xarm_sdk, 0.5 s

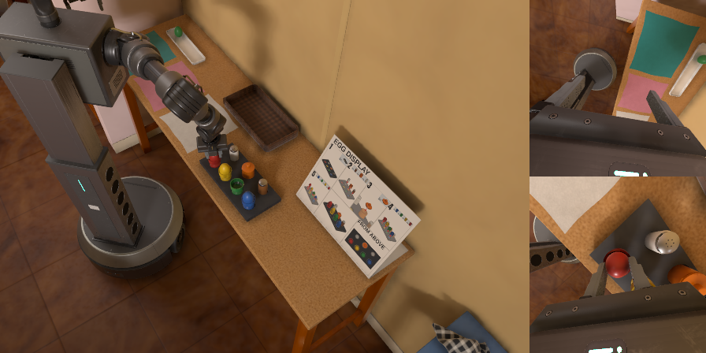R -6 -524 80, 20 7 -98, 33 -94 0, 38. L 400 105 350, 0 0 -100, 72 -70 0, 110. Camera -1042 -934 1486, 57 11 -82, 21 -98 1
right.set_servo_cartesian([-5.5, -523.7, 79.6, 179.9, -11.9, 19.2])
right.set_gripper_position(297)
left.set_servo_cartesian([400.4, 105.4, 350.2, 179.9, -0.2, 45.9])
left.set_gripper_position(850)

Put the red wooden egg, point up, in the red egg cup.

right.set_servo_cartesian([-5.6, -523.8, 77.9, 179.9, -11.9, 19.2])
right.set_gripper_position(413)
left.set_servo_cartesian([400.4, 105.6, 350.2, 179.8, -0.2, 46.0])
